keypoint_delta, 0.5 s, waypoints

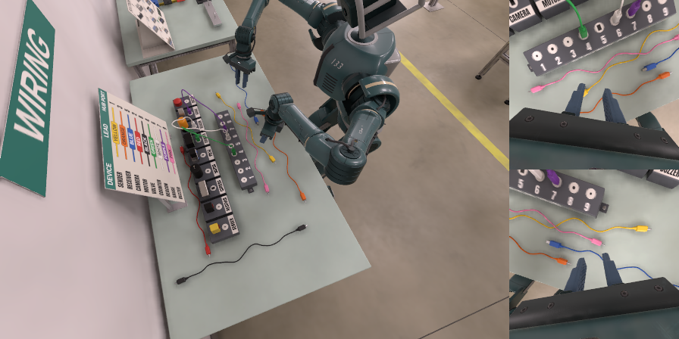R -99 803 882, -15 97 -20, -78 0 62, 30. L 2 799 577, -27 96 8, 29 0 96, 33. Base. Camera 1740, -4 88 47, 100 5 0

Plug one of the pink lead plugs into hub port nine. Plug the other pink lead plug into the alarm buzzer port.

R475509473540508551529507533 L473511467566509481536508495 B500499500
